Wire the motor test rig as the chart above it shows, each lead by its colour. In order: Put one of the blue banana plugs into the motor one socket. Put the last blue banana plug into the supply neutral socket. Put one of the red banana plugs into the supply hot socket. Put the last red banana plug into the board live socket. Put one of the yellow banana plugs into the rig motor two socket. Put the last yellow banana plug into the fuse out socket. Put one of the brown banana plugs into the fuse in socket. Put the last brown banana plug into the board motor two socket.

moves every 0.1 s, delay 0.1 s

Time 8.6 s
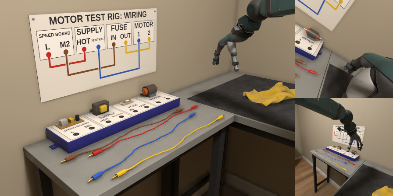C520 R576568508500600500456500590096t515488623i521606624m504606625e631507405

hold
Rm500498500
Ri498500500m500481499
Ri496500500m500456485
Ri495500500m501444462
Ri496500500m502456456
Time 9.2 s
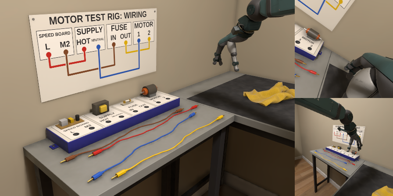C520 R575568508500600500456500590077t515488623i517605624m505555602e631507405

Rm502480467
Rm501495485
Rm501498493
Rm500500495
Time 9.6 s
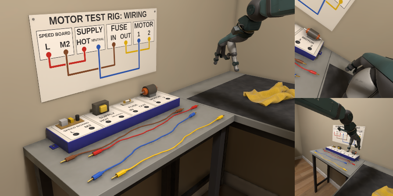C520 R575568508500600500456500590071t515488623i516605624m506543577e631507405

B504500500
B515500500
B530500500
B544500499
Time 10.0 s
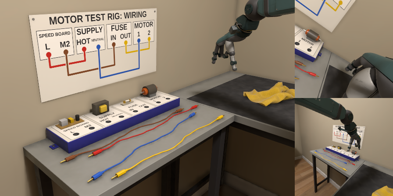C520 R570568511500600500456500590072t515488623i516605624m506544574e625507408

B553500499
B558500499
B559500500
B555500500
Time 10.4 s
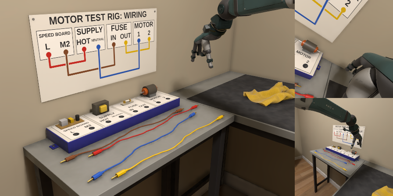C520 R549568524500600500456500590072t515488623i516605624m506544574e604507420

B548500500
B536500499
B522500499
hold
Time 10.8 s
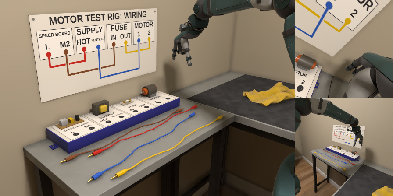C520 R535568532500600500456500590072t515488623i516605624m506544574e590508428

hold
hold
hold
hold
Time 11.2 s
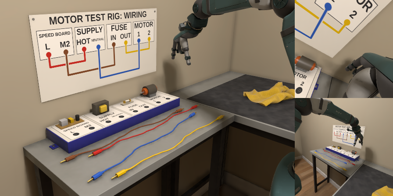C520 R535568532500600500456500590072t515488623i516605624m506544574e590507428

hold
R503507491501498499500t500502501i500496501
R506515482503495498500t500512501i500483499
R509522474506490495500
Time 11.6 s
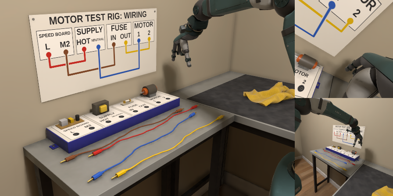C520 R536571528502600502453499588067t515490624i516599625m506544574e591506425

R510528470508485492500t500512501i500486494
R511532467509483490500t500508499i500487483
R511533466509482490500t500504498i501489485
R511534466509482489500t500506493i501490489
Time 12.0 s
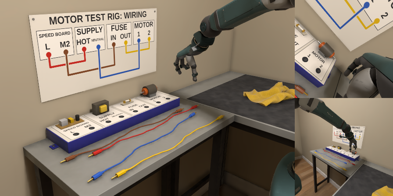C520 R542586513514597520430496571042t515504624i516577609m506544574e596502414

R510535468509482489500t500510486i501491497
R508535472509483490500t500511484i501489500
R506535477508485491500t501511487i501495500
R503533486505490493500t501510493i500496500
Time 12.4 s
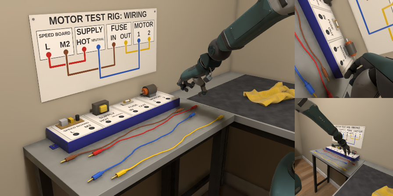C520 R546601503521591536415499552024t516517608i517568608m506544574e597500410

R500527495502495496500t501509498i500498500
R499515499i500498499
R500505499500500500500t500506498i501491496m500500498
Rt500503500i500499500m500499500
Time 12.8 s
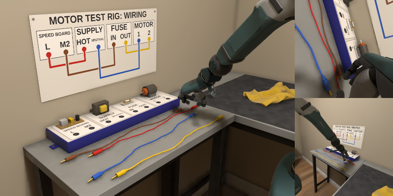C520 R546607502522590538413500550014t517525607i518565607m506544574e595501413

R500499500500500500500t501502500m500500501
R499501501t501501500i500500501m500500501
R499508500t501501500i500502501
R499515499t500501500
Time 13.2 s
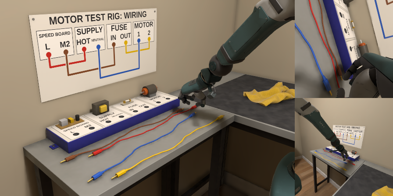C520 R546609502522590538413500550011t518528606i518564608m506543574e595501413

R499519499500499500500
R500521499
R500518499
R500514499
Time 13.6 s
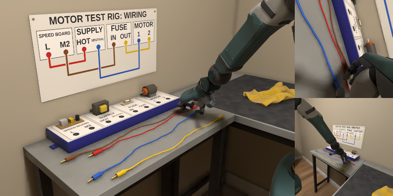C520 R546616502522590538413500549011t518528606i518566608m506544574e592503418

R500511499
R500509500
hold
Rt500505500i500496501
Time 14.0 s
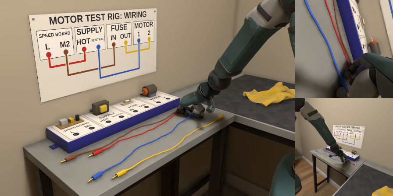C520 R545619502521590538413499549011t517528606i518565607m506544574e591504420

hold
hold
R501505499i501496501
Ri500496501
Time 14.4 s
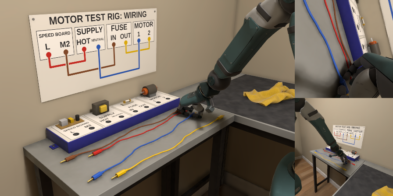C520 R545619502521590538413499549004t517533606i518562607m506543574e591504420

Rt500502501i500496501
Rt500497501i500496501
Ri501496501
Rt501496500i501496501
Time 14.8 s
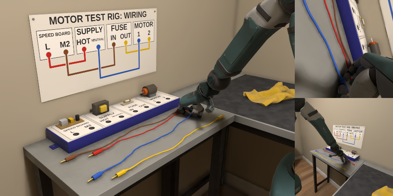C520 R545619502521590538413499549004t517533606i518559607m506543574e591504420

Rt501501499i500499500
Rt501507497i500496498m500500498
Rt501512495i501492495m500500497
Rt502511495i502490495m500500497
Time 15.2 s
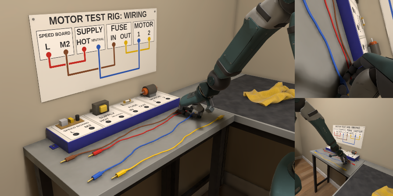C520 R545619502521590538413499549001t517534605i519558606m506544573e591504420

Ri502490496m500500497
Rm500500497
Rt501510496m500500497
Rm500500497
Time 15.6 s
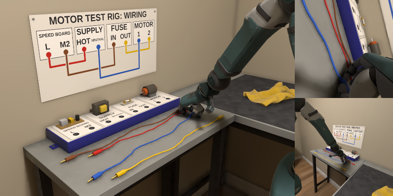C520 R545619502521590538413499549000t518536605i519558606m506544569e591504420

hold
Rm500500497
hold
R502504499m500500497
R501498500
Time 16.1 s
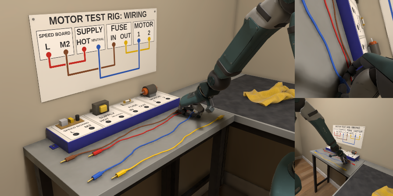C520 R545619502521590538413499549000t518536605i519558606m506544565e591504420

R500492500500500500500
R500483501503502504500t501508496i501491496m500501498
R500478500505504508500t500504498i500495497
R501480499508507513500t500503499i500496498
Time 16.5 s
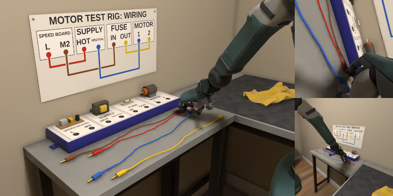C520 R545612502515589542416489553001t517535606i519557607m506545562e593502416

R501483499509509518500m500501500
R501485500508510521500
R500486500507511522500t501504498i501495498
R498485501505510523500
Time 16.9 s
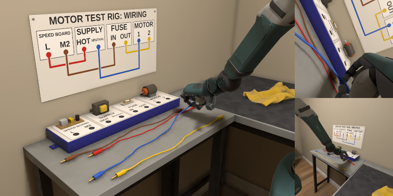C520 R544606502497586550430462561002t517535606i519557607m506545563e596501412

R497485501503509524500
R494485502501508524500i501496498
R492486503500507524500
R490487504498506525500
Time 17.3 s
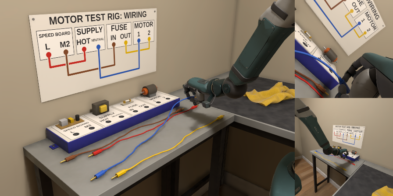C520 R541599503474580554456440567002t518535606i519557607m506545563e595501413

R488489504496505525500
R486491504495504525500t501506497i501494496
R485492505494503525500t501507497i501493496
R484494506492503524500t501508496i501492495
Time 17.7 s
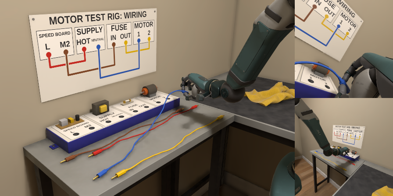C520 R534594505449569551485434574001t518535606i519557607m506545563e592503418

R483495506490502524500t501510495i501491495
R482495506489502524500i502490494
R482497506488501523500t501511495
R481498507487501522500t501510496i502491495
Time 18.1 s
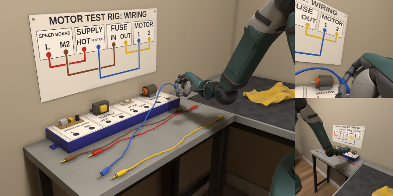C520 R525591507425553541511449585001t517535606i519557607m506545563e588505422

R482499508485501521500t501509497i502492496
R482501508484501521500t501505499i501495498
R482503508484501520500
R484506510484502519500
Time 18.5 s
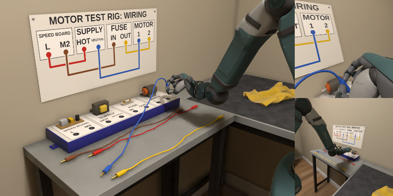C520 R516591511412536532524476594001t517535607i519557608m506545563e584508427

R487509511485502517500
R488515511489502512500t501505497
R489517511494501507500
R493511507
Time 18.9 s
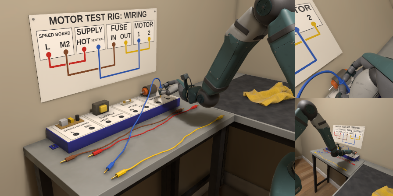C520 R511596515408526529528493596001t517535606i519557608m506545563e579513433

hold
hold
hold
hold
hold
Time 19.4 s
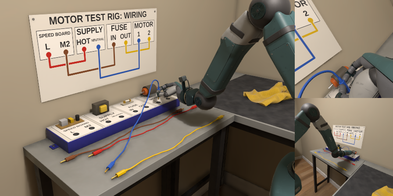C520 R510597515408526529528494596001t517535606i519557608m506545563e578514434

hold
R501502500496500499500
R501505500493501499500
R501505500
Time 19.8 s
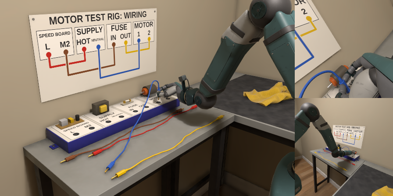C520 R511598515408528528529498596001t517535606i519557608m506545563e579513433

R500505500
R500506500
R500505500
R500503500
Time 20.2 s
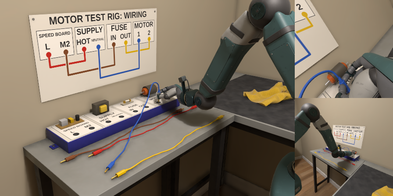C520 R511601515408528528529499596001t517535606i519557608m506545563e578514434

hold
hold
R500501500i501493496
R500502500t501506498
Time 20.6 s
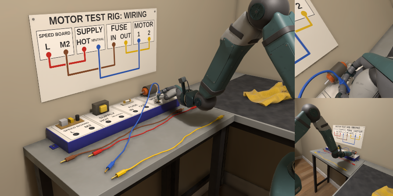C520 R511601515408528528529499596001t517535606i519557608m506545563e578515435

R500504500
R500505500
R500505500t501507497i501492496
R500505500499500500500t502509496i502491495
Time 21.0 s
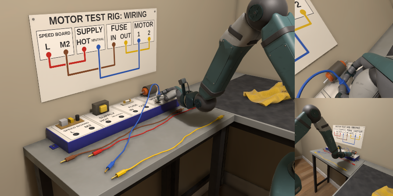C520 R511603515408528528529499596001t517535606i518557608m506545563e577516436

Rt502511495i502490494
Rt502512494i503488492
Rt501513493i502487491
Rt502515492i503486490
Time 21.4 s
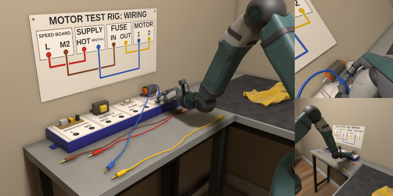C520 R511603515408528528529500596001t518535606i518557608m506545563e577516436

hold
hold
R500502500t502516491i503484489
Rt502518490i503482488
R501505499i503482487
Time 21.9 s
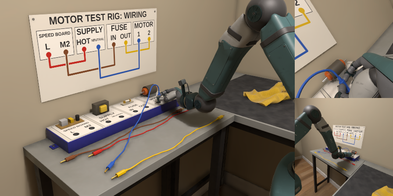C520 R511603515408528528529500596000t518536606i519557608m506545563e577516436

R501508499
R501510498
R501510498
R501509499
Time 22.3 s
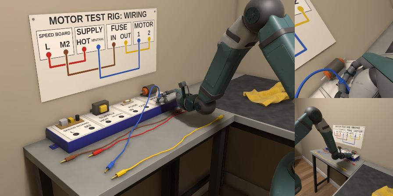C520 R511605515408528528529499596000t519536606i519557608m506545563e576517437

hold
R500508500t501518489i503482488
hold
R500505500
R500502500
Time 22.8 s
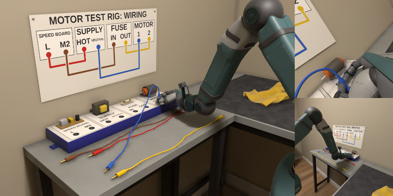C520 R511605515408528528529499596000t520536606i519557608m506545563e576517437

hold
hold
Rt500514492i502486491
Rt500505498i501495498
Rt500499500i500501500
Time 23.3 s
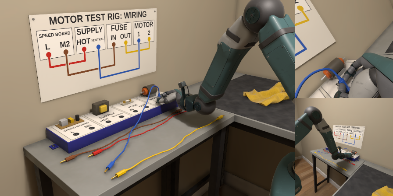C520 R511605515408528528529500596000t520536606i520557608m506545563e576517437

R500502500t500497500i499503500
Rt500495500i499505500
Rt498492501i498508499m500500502
Rt498493502m500497506
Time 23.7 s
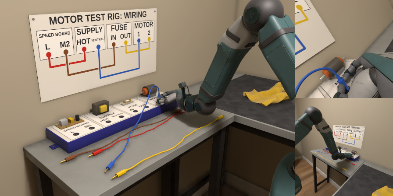C520 R511606515408529528529500596006t520532606i519561608m506545563e576517437

Rt498498500i499503500m500498511
R500500500m500499508
R503499499m500500507
R506498498500501500500m500501508
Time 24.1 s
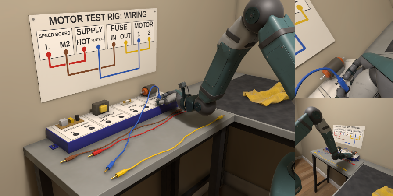C520 R512606515408529528529500596010t518529606i518565608m506543573e576517437

R511495496m500502507
R513493495501501499500m500501503
R511491497507500496500t500499500m500500497
R507490498513498493500m500500497
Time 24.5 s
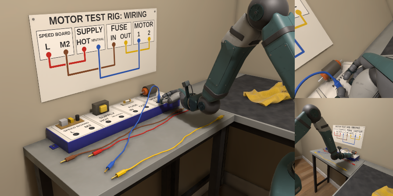C520 R516603513410530530530495595011t518529606i518565608m506544578e579514435

R504489498517497488500m500499498
R503486497519497484500m500500498
R502485497518497482500
R501485496516497480500
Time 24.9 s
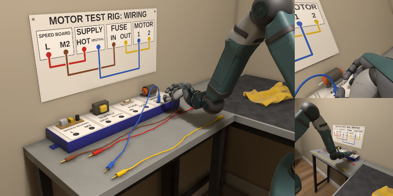C520 R518598513416541536521464591011t518528606i518565608m506544575e581512433

R500485493514496478500
R498486491512495477500
R496487489510494476500
R494488486507493476500
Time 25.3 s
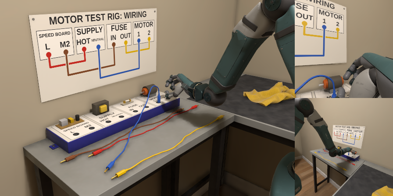C520 R518593510429558540503446584011t518528606i518565608m506544574e586507424

R491486478505491477500
R486486469503490480500
R481488458499489487500
R477490449494489494500
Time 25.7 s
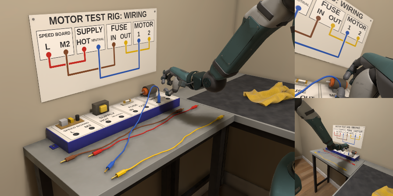C520 R515588499444575536474443578011t518528606i518565608m506544574e592501411

R475493444491489497500
R474496443490490498500
R473498443488490498500
R473500443487490497500
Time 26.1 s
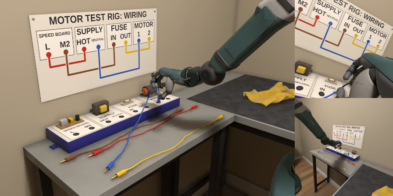C520 R505586475444581517459455579011t518528606i518565608m506544574e598499400

R473502443487490496500
R472505443487490495500
R472507443487491494500
R472510444487491493500
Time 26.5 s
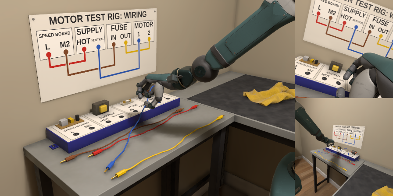C520 R494587451450586494445473579011t518528606i518565608m506544574e599499397

R472515444489491491500
R472521446490491490500
R475532454492492491500
R479540463494493492500
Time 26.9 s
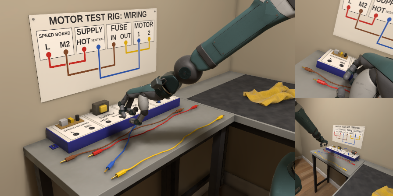C520 R484595428464590475432493573011t518528606i518565608m506544574e590500399

R485539475497495495500
R492533486
R497519494
hold
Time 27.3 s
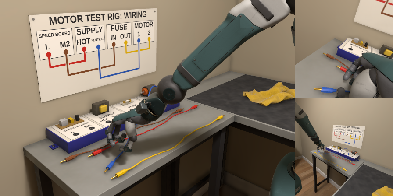C520 R479610419472591470428500569011t518528606i518565608m506544574e579503401

hold
hold
R494508496500499500500
R489515492499499501500
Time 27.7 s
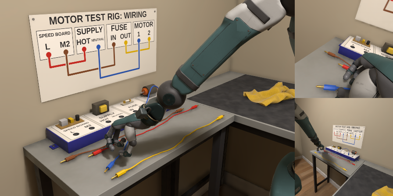C520 R478612418471591470428500569011t518528606i518565608m506544574e577504401

R488518493499499501500
R492515495
R498511496500499500500
R501508497
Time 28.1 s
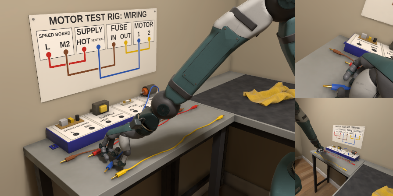C520 R474618416471590469427500568011t518528606i518565608m506544574e570507402

R502506498
R502505499
R501505499
R501505499i499500500
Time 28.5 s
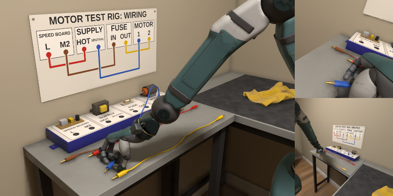C520 R475619415471590469426500568011t518528606i518565607m506544574e570507402

Rt500504501i500496501
hold
hold
Rt499503500i500495500
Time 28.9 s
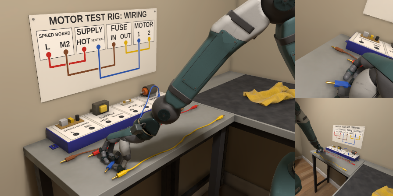C520 R475619415471590469426500568007t518531606i518563608m506544574e570507402

Ri500495500
Rt499498500
Ri500496501
Rt499501500i500499500
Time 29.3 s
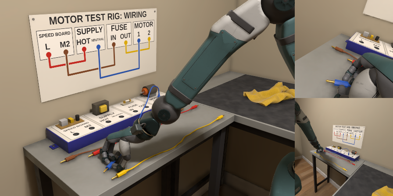C520 R475620415471590469426500568004t518532606i518559607m506544574e570507402

Rt500506498i501495498m500500497
Rt501511496i502492495
Rt500511495i502491495m500500497
Rt500511496i502491496m500500497
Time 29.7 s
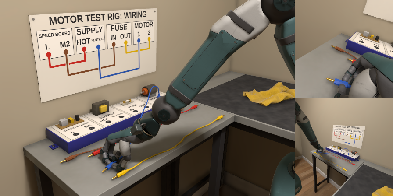C520 R475620415471590468426500568001t519534605i519556606m506544572e570507402

Rm500500497
Rm500500497
Ri500490495m500500497
Rm500500497
